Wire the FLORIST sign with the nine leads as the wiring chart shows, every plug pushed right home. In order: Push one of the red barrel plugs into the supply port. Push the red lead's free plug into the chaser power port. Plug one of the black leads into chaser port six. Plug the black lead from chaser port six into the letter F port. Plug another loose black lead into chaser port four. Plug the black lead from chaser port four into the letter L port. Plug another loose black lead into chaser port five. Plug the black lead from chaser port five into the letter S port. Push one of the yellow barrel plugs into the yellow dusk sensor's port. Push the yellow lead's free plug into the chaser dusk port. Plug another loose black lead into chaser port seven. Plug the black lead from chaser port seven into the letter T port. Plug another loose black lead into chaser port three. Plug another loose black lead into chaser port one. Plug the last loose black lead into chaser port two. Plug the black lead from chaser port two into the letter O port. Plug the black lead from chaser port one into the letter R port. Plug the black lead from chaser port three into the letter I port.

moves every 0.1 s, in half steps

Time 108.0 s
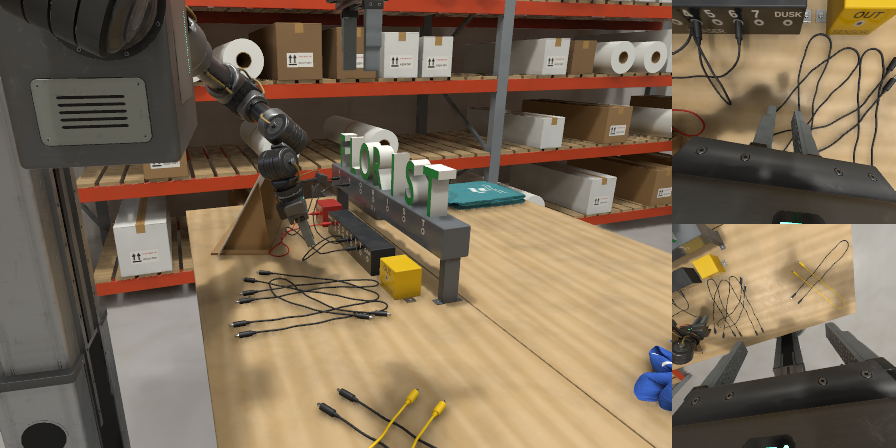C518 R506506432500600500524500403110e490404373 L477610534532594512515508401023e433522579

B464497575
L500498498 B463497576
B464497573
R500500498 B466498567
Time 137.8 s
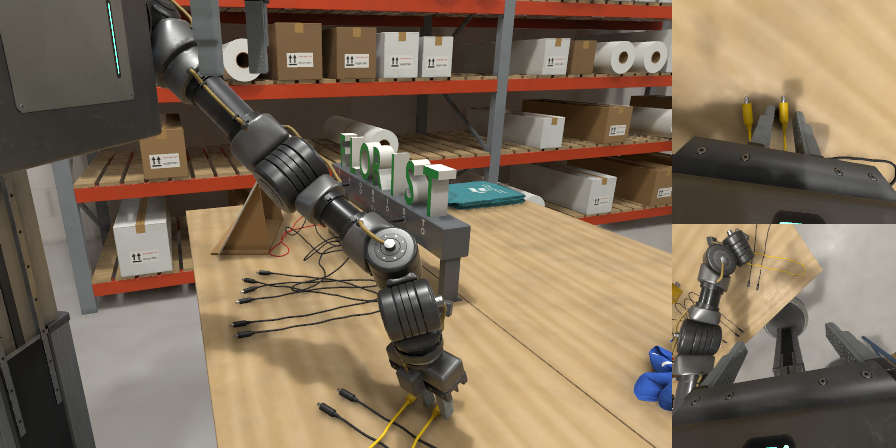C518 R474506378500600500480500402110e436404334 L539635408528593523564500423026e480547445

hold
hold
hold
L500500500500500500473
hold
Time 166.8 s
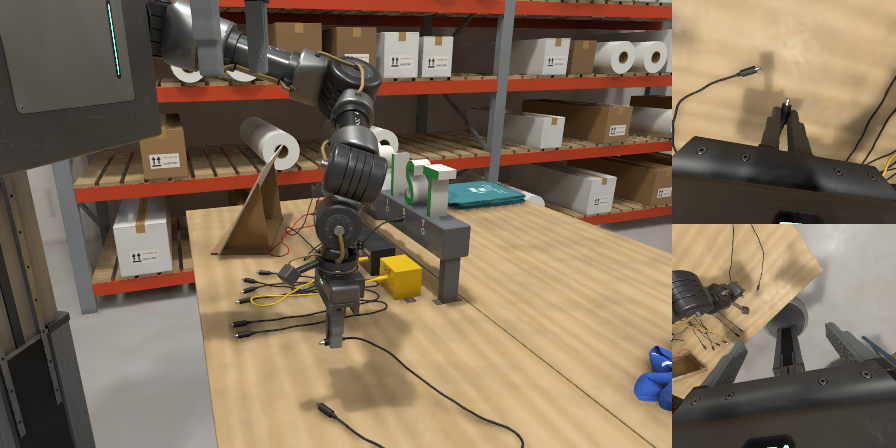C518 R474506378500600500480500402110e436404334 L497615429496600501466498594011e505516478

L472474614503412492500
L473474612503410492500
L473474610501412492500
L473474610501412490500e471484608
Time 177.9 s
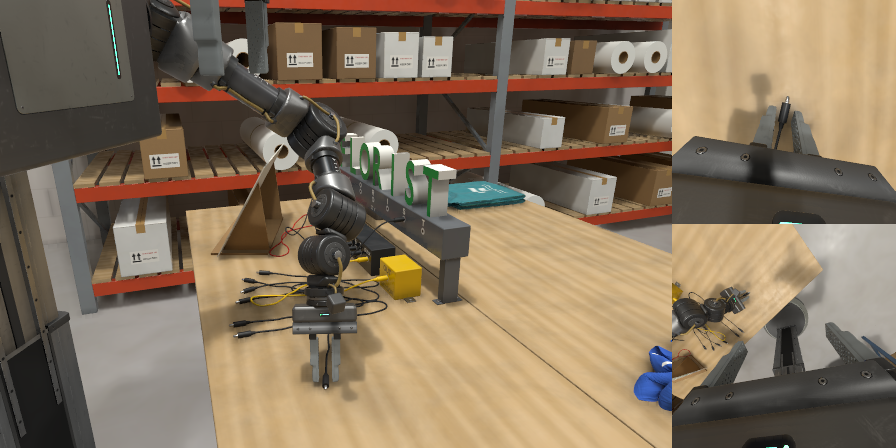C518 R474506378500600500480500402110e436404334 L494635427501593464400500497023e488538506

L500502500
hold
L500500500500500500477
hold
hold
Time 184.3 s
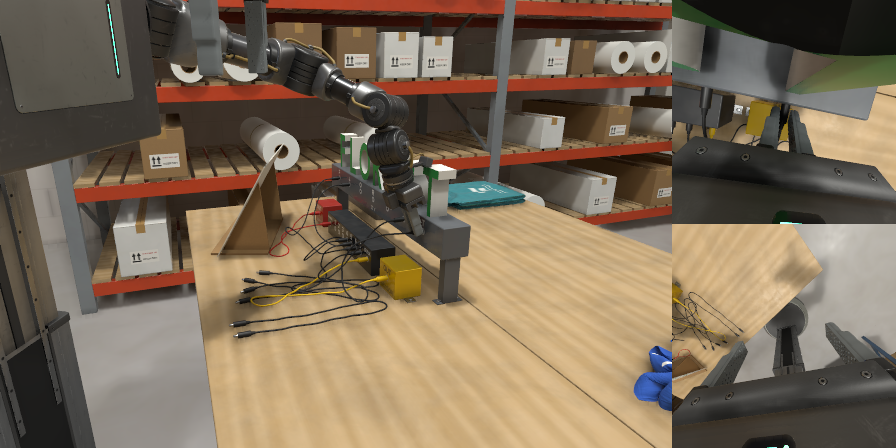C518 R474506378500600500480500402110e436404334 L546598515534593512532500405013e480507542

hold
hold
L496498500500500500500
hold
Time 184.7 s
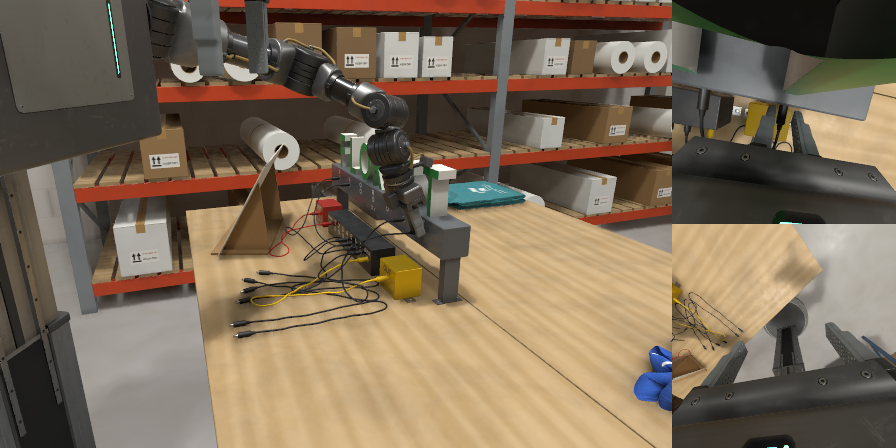C518 R474506378500600500480500402110e436404334 L546598515535593512532500405023e479507542

hold
hold
hold
L498492500
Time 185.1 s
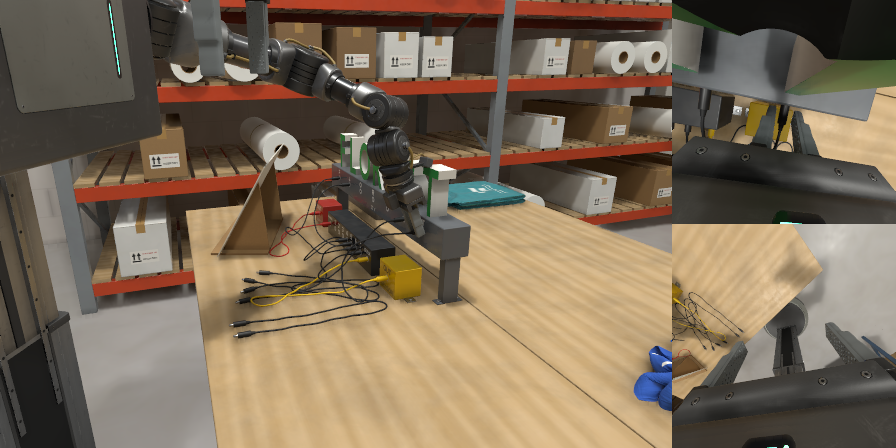C518 R475506378500600500480500402110e436404334 L546598515534593512532500405023e479507542

L494484498e500488504
L486470495e497478510
L476460494
L458452493502506502500
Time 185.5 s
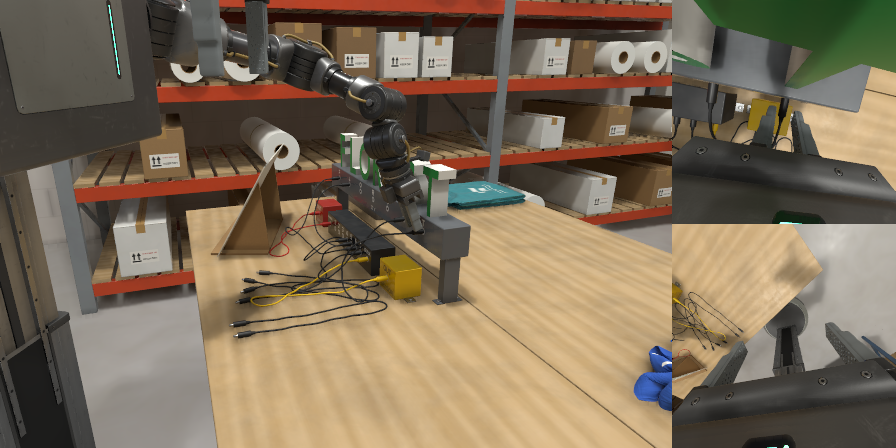C518 R475506378500600500480500402110e436404334 L543593514535593512532500405023e478503544

L443452491504514504500
L426466496509530511500
L412484501513544515500
L401508506516560519500
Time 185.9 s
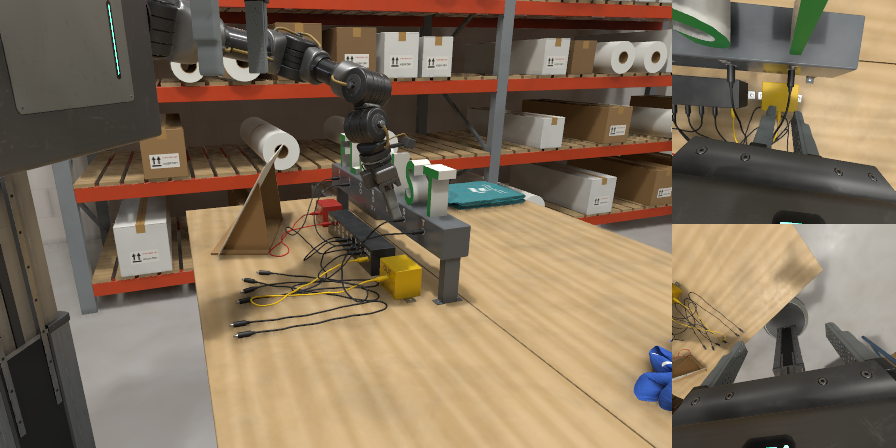C518 R474506378500600500480500402110e436404334 L530586513531594511514506401023e473499550

L395524511518572522500
L392532515518580524500
L394532515516582523500
L398532518514584523500
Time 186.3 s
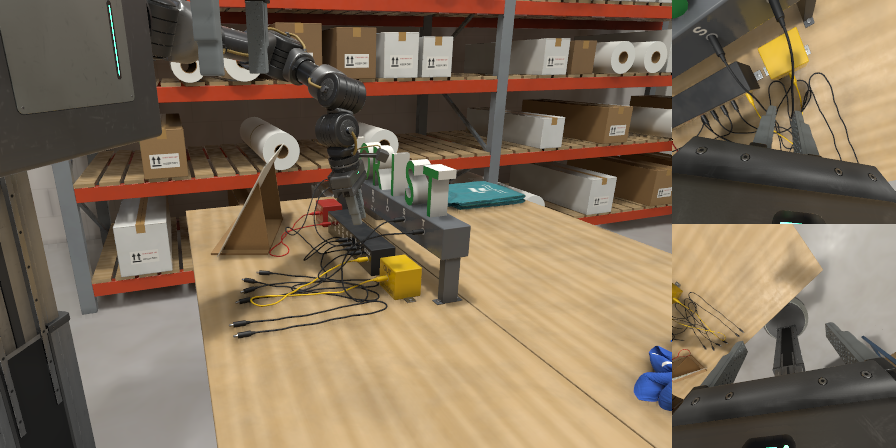C518 R475506378500600500480500402110e436404334 L509591516522597508462517409023e464499556

L406532520512586523500e460492525
L420532523510586521500e464490521
L433532529508586521500
L445532534506586521500
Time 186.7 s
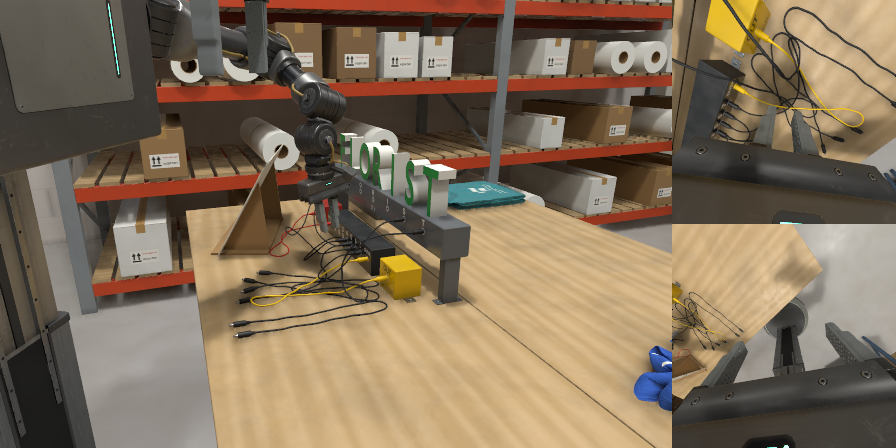C518 R474506378500600500480500402110e436404334 L493598520512599506416513447023e457497560

L455532536502586520500
L459530537501584518500
L457530539499584518500
L453530536497584518500
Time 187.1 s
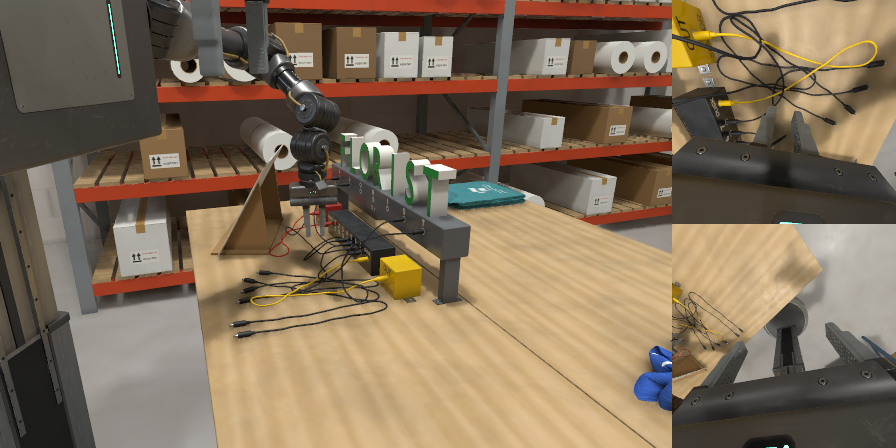C518 R474506378500600500480500402110e436404334 L485603526502600504400503495023e452497562

L447530534495586518500
L439530529491586515500
L431530528489586515500
L427530528487586515500
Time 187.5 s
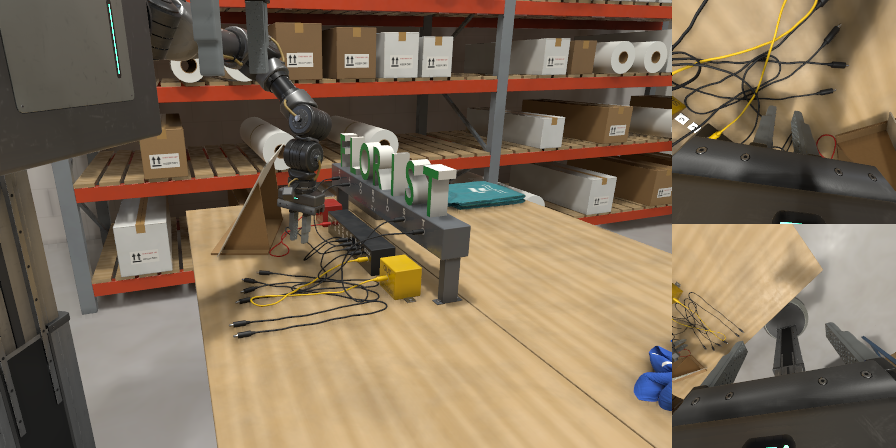C518 R475506378500600500480500402110e436404334 L474609533492600501414493551023e448497564

L426530526487586515500
L428532524485582513500
L430534522483578513500
L442534521483564511500
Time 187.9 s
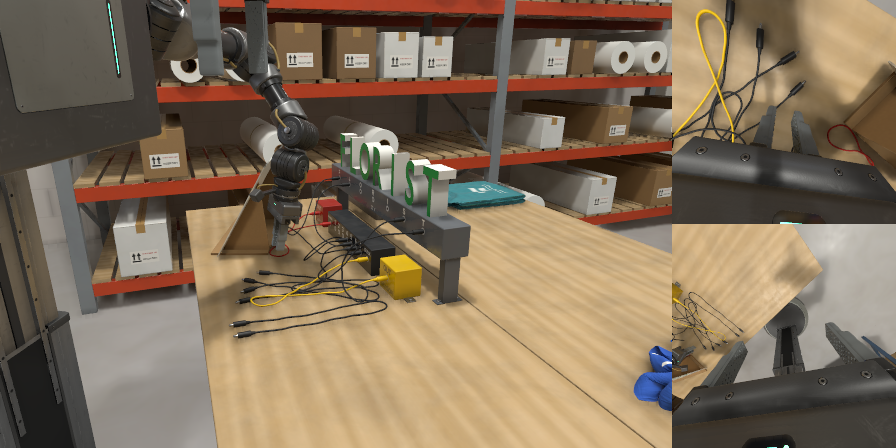C518 R474506378500600500480500402110e436404334 L458617539480598498463494593023e446499565

L455534516487550507500
L473528510492530503500
L484522503496516502500e515510493
L494512501498506502500
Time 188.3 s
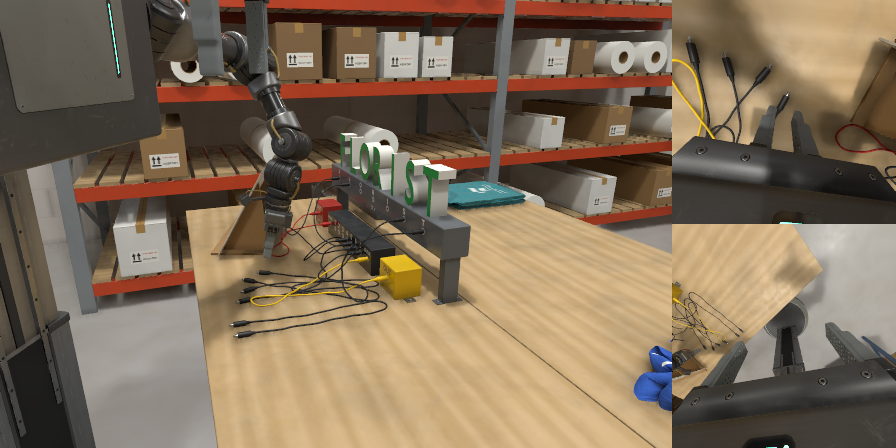C518 R474506378500600500480500402110e436404334 L452623541476597497487500599023e447501564

hold
hold
hold
L500506500500500498504
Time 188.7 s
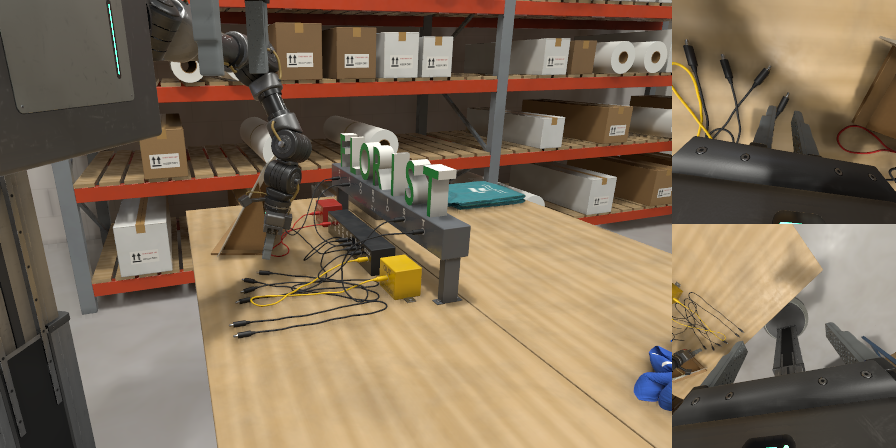C518 R474506378500600500480500402110e436404334 L451623541476597497488500599023e448501564

L498514498
L496524498500502500500
L494530500500504500500
L494536500
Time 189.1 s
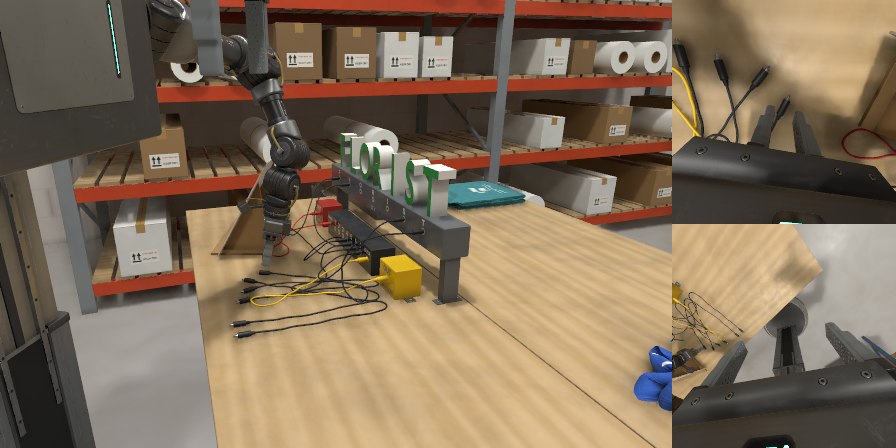C518 R475506378500600500480500402110e436404334 L451628541476597497489500599027e449504562

L496538500
L496534500500502500500
L498526500
L498518500
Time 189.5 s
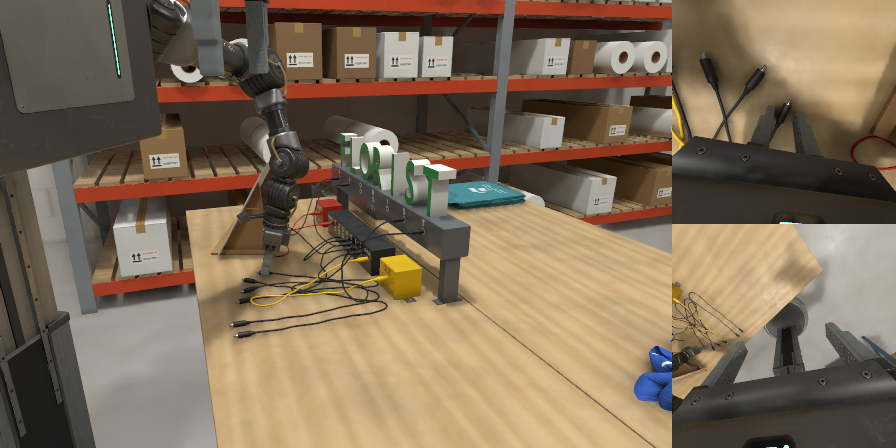C518 R474506378500600500480500402110e436404334 L450635541476597497490500600027e452509560

L502512498
hold
hold
L500500500502500500473
hold
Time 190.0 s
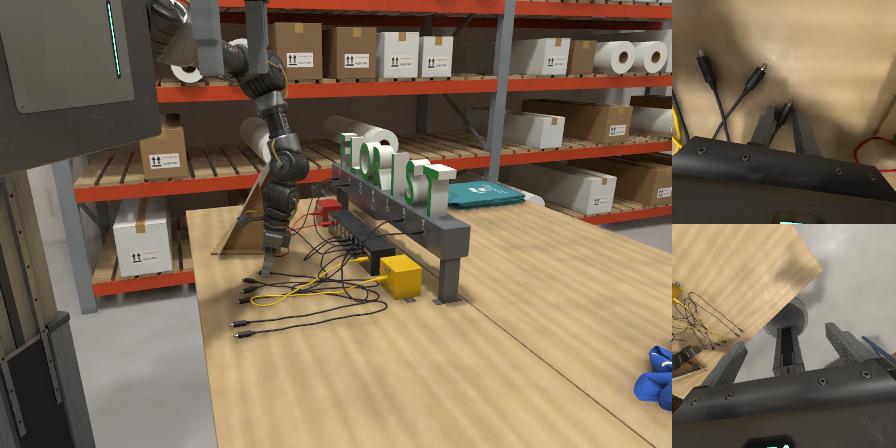C518 R474506378500600500480500402110e436404334 L450636541476597498490500600027e453510559

hold
hold
hold
L498500502
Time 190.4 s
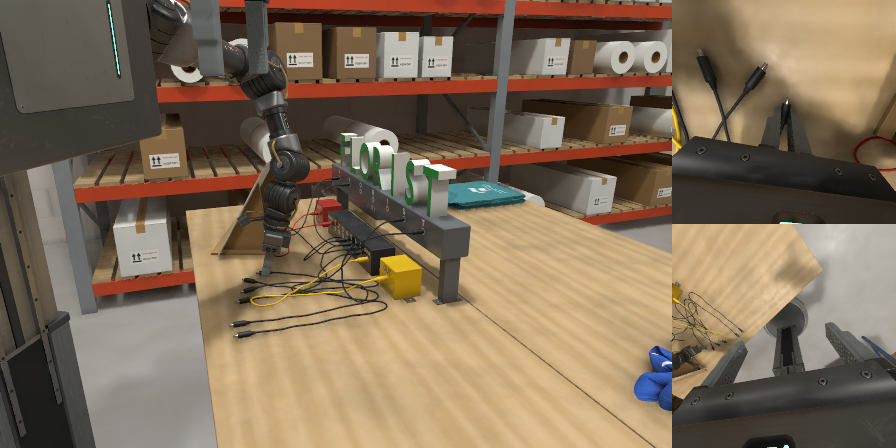C518 R474506378500600500480500402110e436404334 L450636541476597498490499600010e453510559

hold
hold
hold
L500494500
L500484500
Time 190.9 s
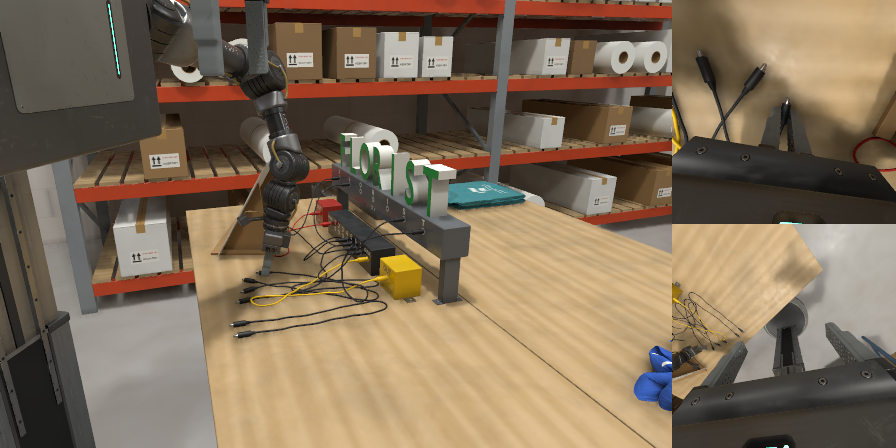C518 R474506378500600500480500402110e436404334 L450635541476597498490499600010e453510560

L500466500
L500452500500498498500
L506442502502490498500
L513440507504478498500
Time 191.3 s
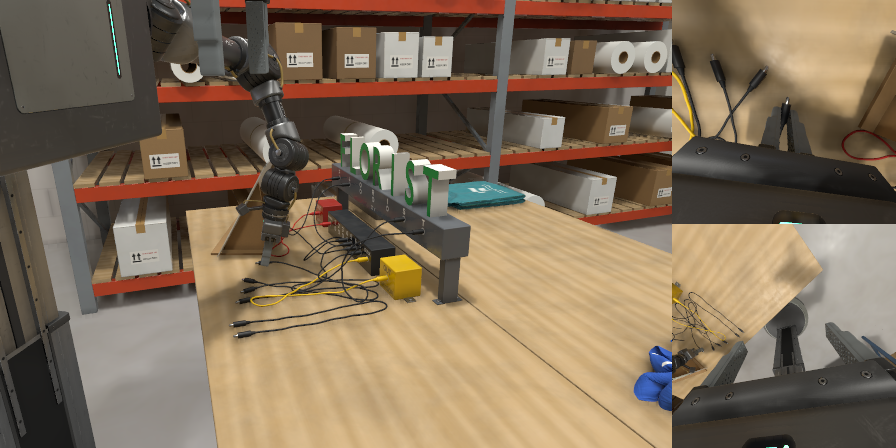C518 R474506378500600500480500402110e436404334 L450627541477597498488499599010e449503563

L527448514508460497500
L536462523512446495500
L548478530517430493500
L553488533517420491500
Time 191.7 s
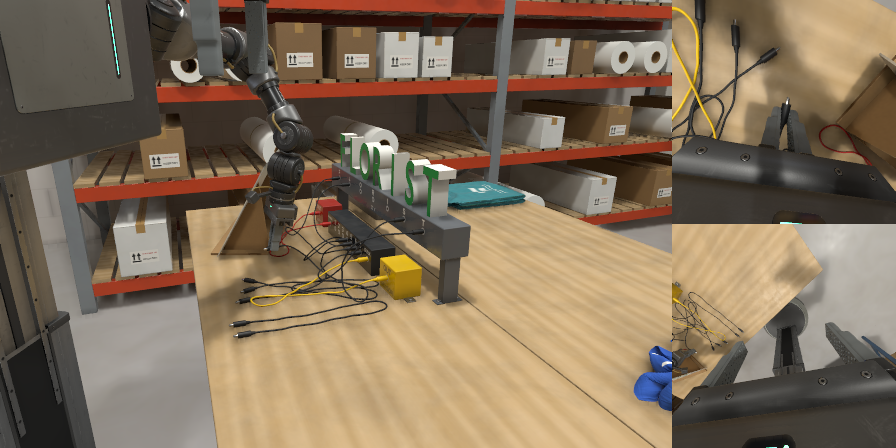C518 R474506378500600500480500402110e436404334 L457619545481598499455492589010e444498565

L553492533517414491500
L551492534517414491500
L549490534515412491500
L546488532513412493500
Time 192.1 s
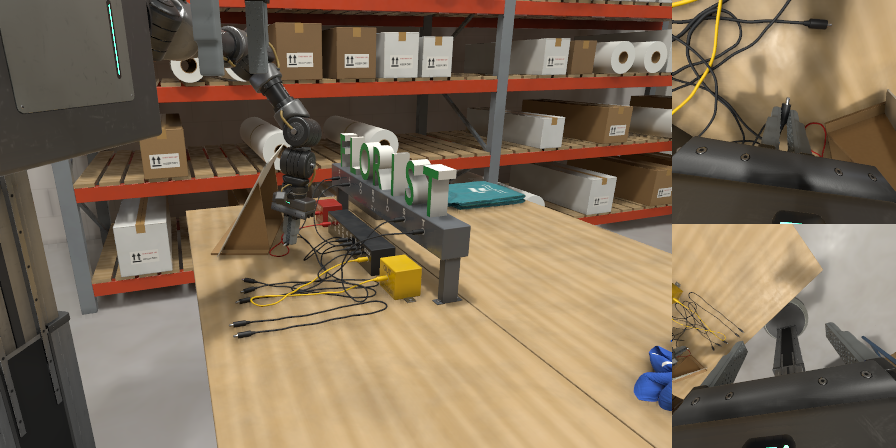C518 R474506378500600500480500402110e436404334 L467617552487599500413489547010e444497565

L542486532513412493500
L542486532512412495500
L540486531510412495500
L540486531508412495500
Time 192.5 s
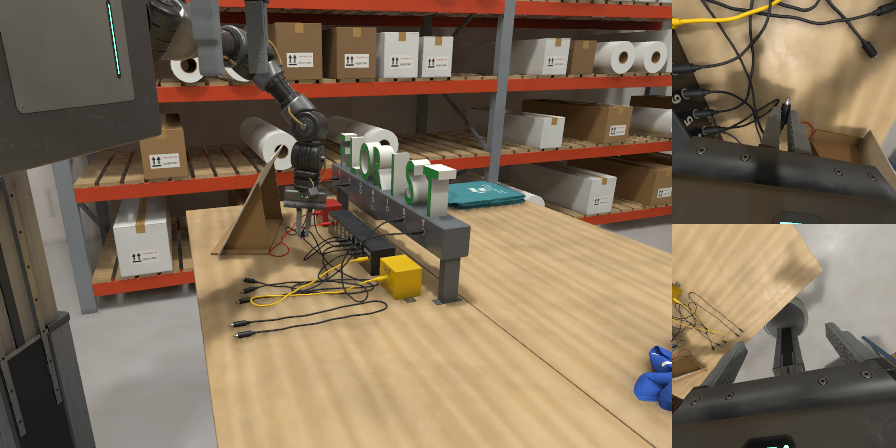C518 R474506378500600500480500402110e436404334 L476614558491600501401491488010e445497565

L540484531508412495500
L540484531508412495500
L537486533507414493500
L533486539507414489500
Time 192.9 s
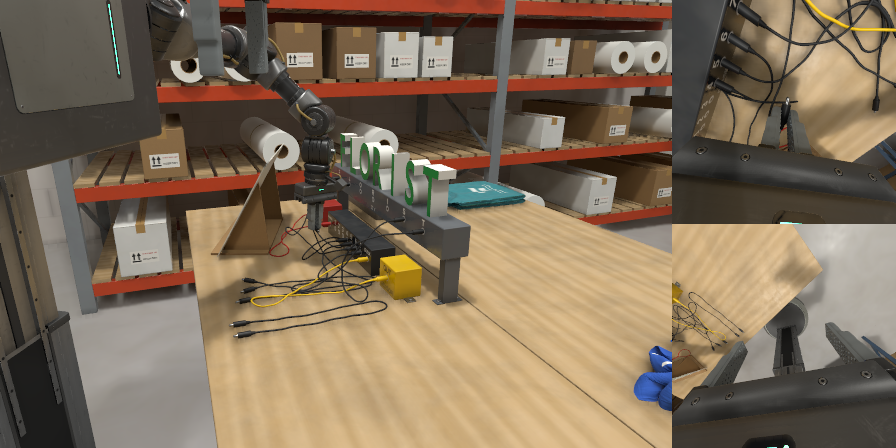C518 R474506378500600500480500402110e436404334 L482612564494600502420496439010e446497565

L524488546505414482500
L518488550504414478500
L511488555500414474500
L509490557498416472500
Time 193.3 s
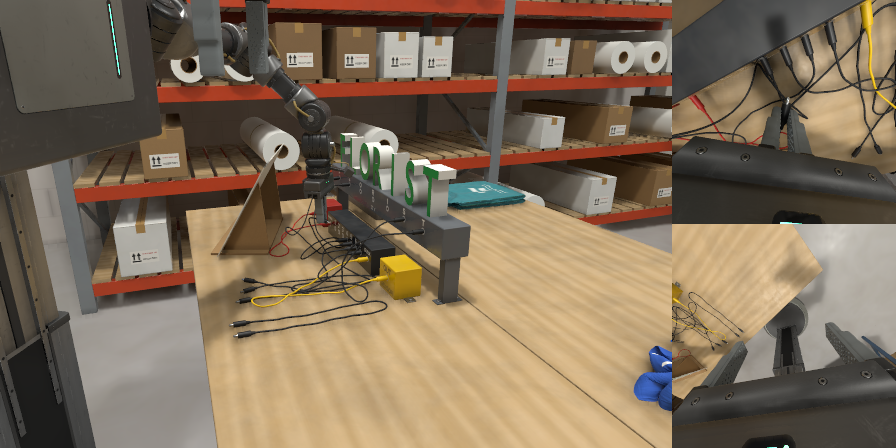C518 R475506378500600500480500402110e436404334 L488609574506600504475505403010e442494567

L509494559496422474500
L511498557494430475500
L511502555494446479500
L510506545495462486500
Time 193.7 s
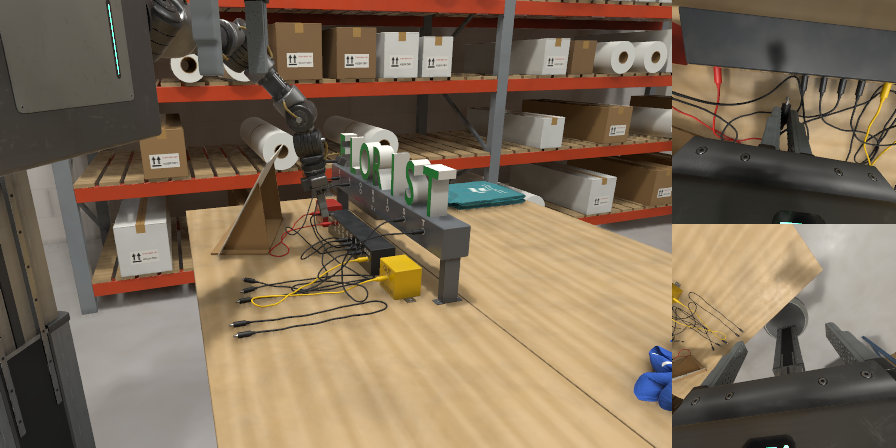C518 R474506378500600500480500402110e436404334 L490609586520598507523502403010e438492568

L509510533497480492500
L504510520498492496500
L503506510500498498500
hold
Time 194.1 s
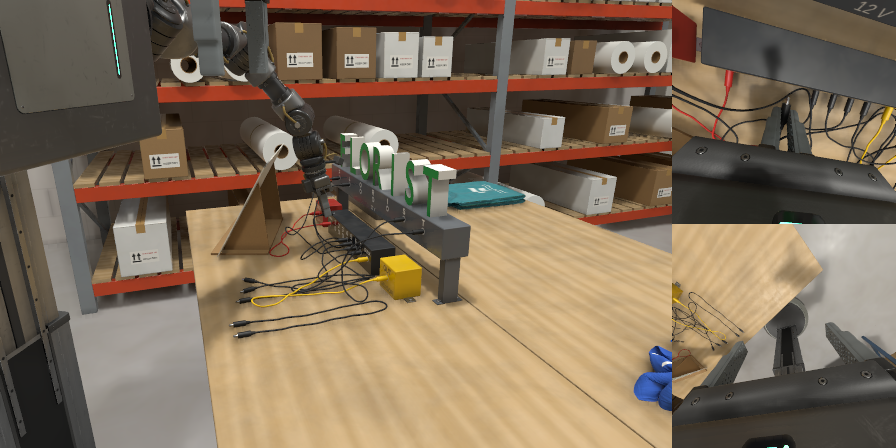C518 R475506378500600500480500402110e436404334 L491611591523597507532499405010e439494567

hold
hold
L500506496
L502516494
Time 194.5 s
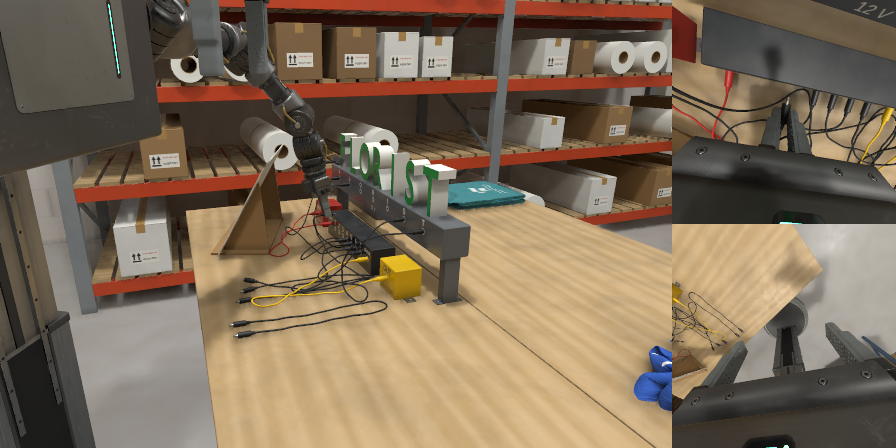C518 R474506378500600500480500402110e436404334 L491611591524597508532500405010e439494567

L505530488
L507542487
L509550483
L511552483
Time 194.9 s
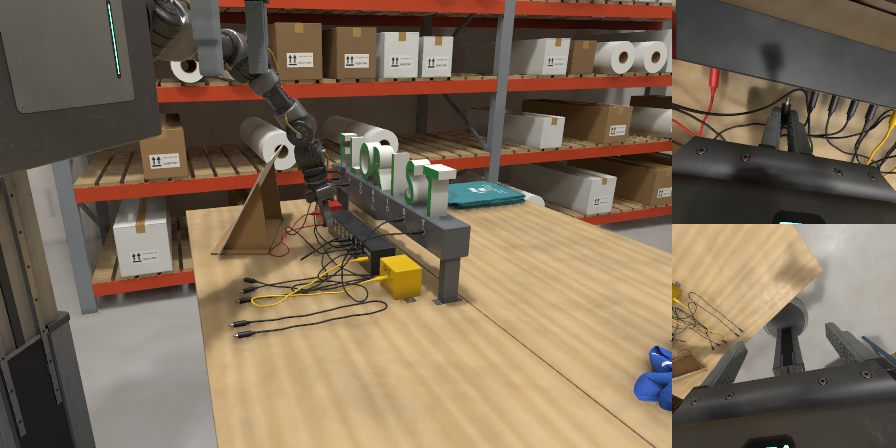C518 R474506378500600500480500402110e436404334 L493618588523597507532499405010e443500565

L511546487502500502500
L513536493
L512524499
L514514503
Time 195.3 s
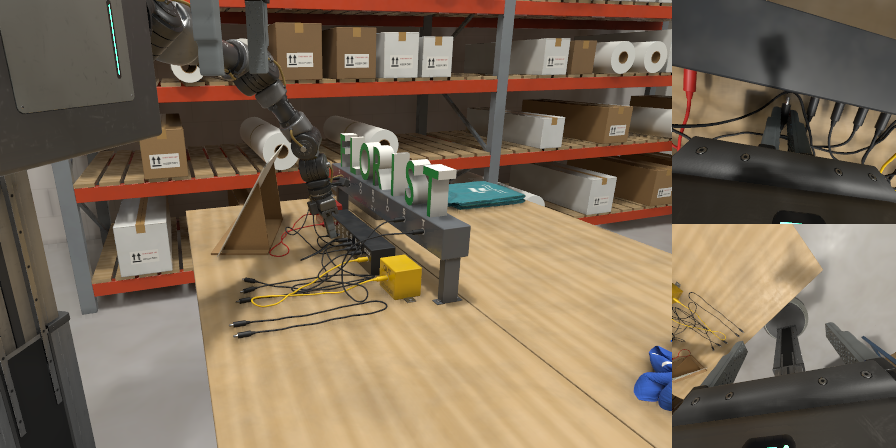C518 R474506378500600500480500402110e436404334 L495626587522597508532500405010e447507562

L516506505
L518502505
L518500505
L521500508
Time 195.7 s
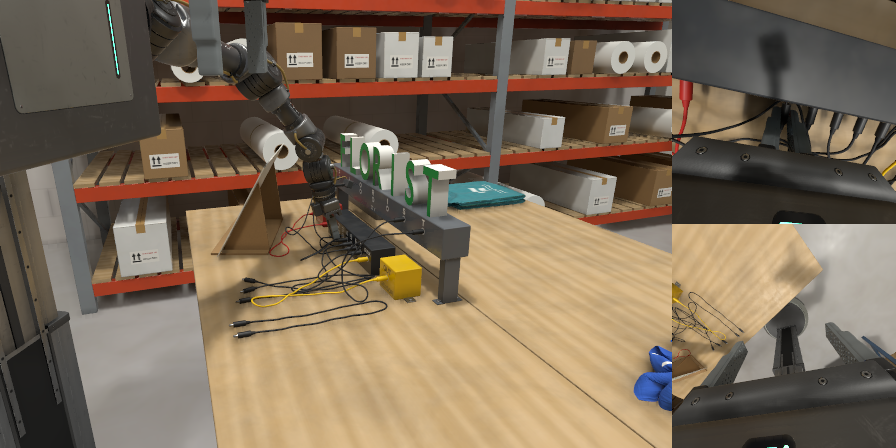C518 R474506378500600500480500402110e436404334 L497627587522597508532500405010e449509561

L523500508
L525500508
L527500508
hold
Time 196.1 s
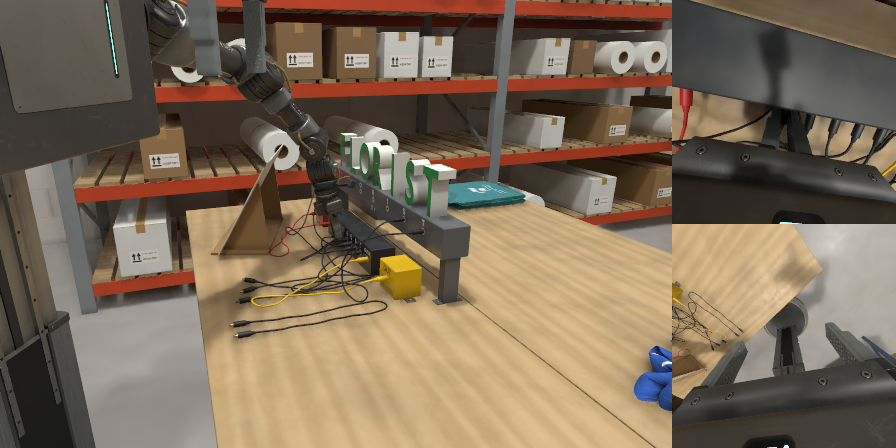C518 R474506378500600500481500402110e436404334 L499627588521598507532500405010e451511560

L522500506
hold
hold
hold
L514502503
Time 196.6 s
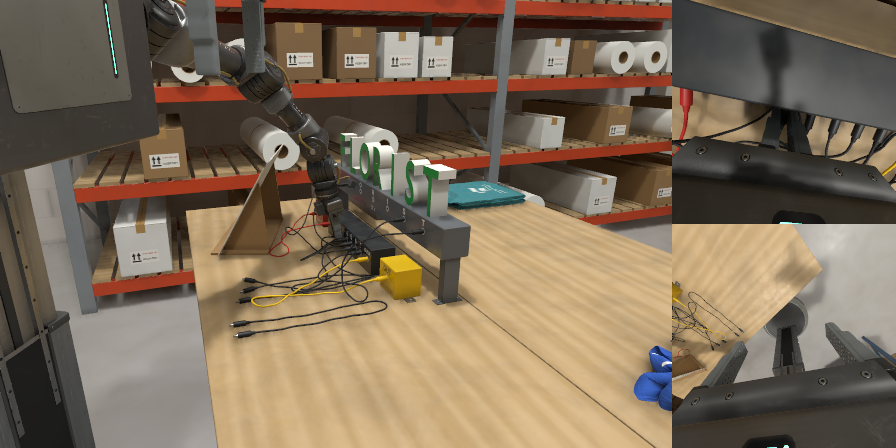C518 R474506378500600500480500402110e436404334 L499627588520598507532501405010e451511560

L506502500500500494512
hold
L506500500
L504500500
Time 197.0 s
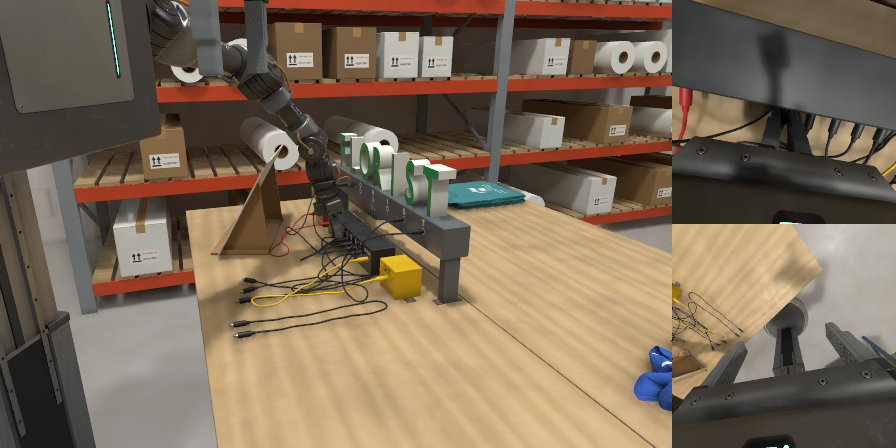C518 R474506378500600500480500402110e436404334 L499627588522597508532500405010e450510561

L506500500500500498500
hold
hold
hold
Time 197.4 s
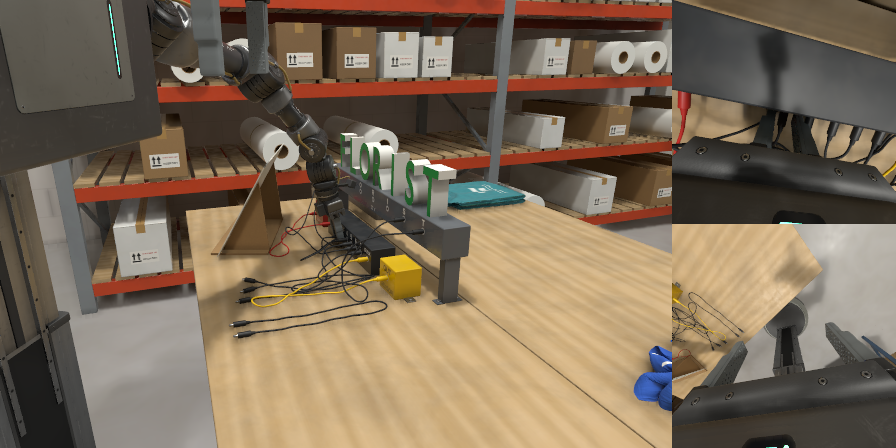C518 R475506378500600500480500402110e436404334 L500627588523597508532500405022e450510560

hold
hold
L498500500
L498500502
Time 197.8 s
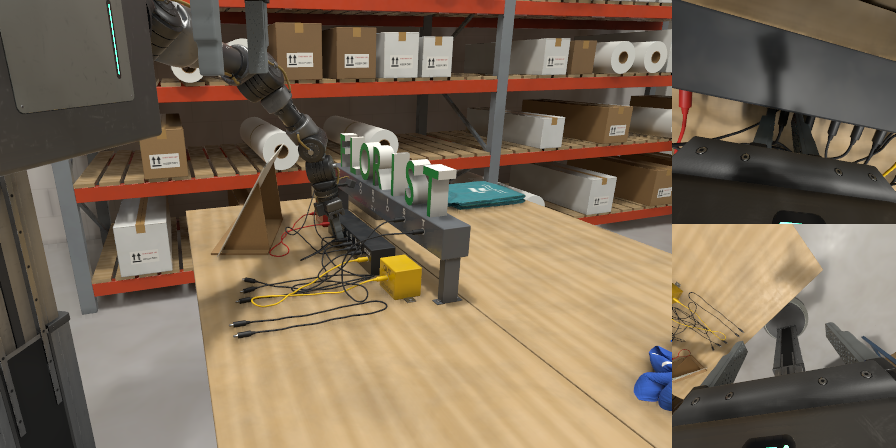C518 R474506378500600500480500402110e436404334 L499627588523597508532500405022e450510561

hold
hold
hold
L498494498
L494486496
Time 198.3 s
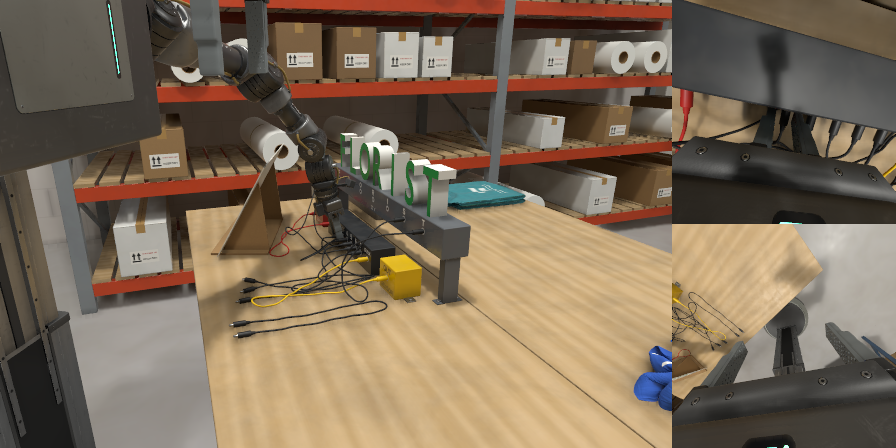C518 R474506378500600500480500402110e436404334 L499627588523597508532500405022e450510561

L489468493
L483454489500502500500
L478444478500510502500
L473442468500520504500
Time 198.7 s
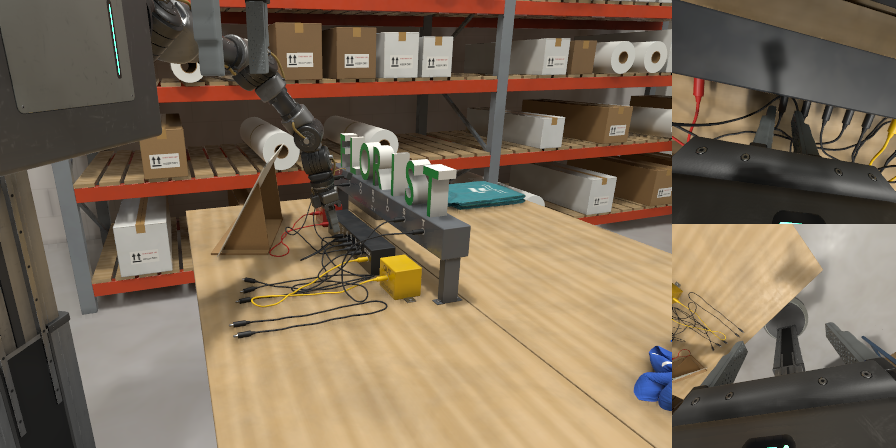C518 R475506378500600500480500402110e436404334 L497621587523597508531500405022e445502564

L471450459499538508500
L474462454499554510500
L478476448499570512500
L480484448497580510500
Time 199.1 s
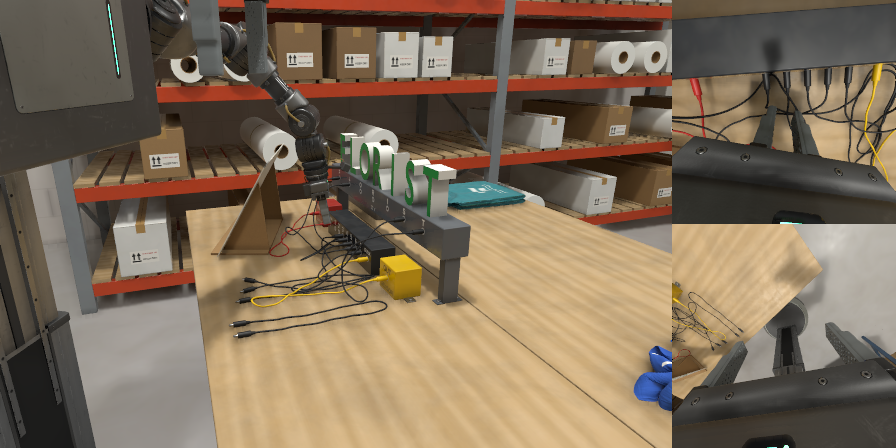C518 R474506378500600500480500402110e436404334 L491611577518598501496501400022e440494567

L480488448495584510500
L480490448493586507500
L478490448494586505500
L476492450494586503500
